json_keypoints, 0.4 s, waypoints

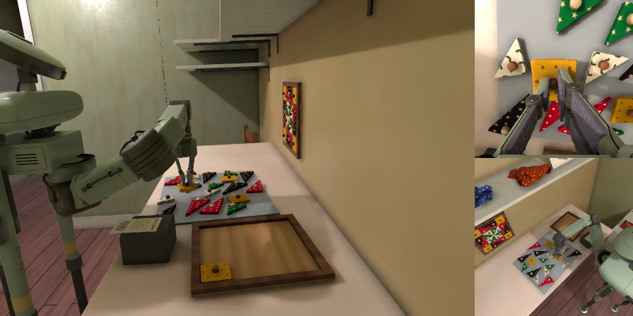R 528 168 80, 0 1 -100, 96 27 1, 10. Base. Camera 668 -890 426, 4 97 -25, 100 -5 -4
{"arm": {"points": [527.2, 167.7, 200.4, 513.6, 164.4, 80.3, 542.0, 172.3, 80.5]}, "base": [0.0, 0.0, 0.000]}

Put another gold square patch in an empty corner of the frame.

{"arm": {"points": [579.1, 22.3, 209.5, 564.9, 19.8, 89.5, 593.1, 24.8, 89.5]}, "base": [-0.2, 0.0, 0.000]}
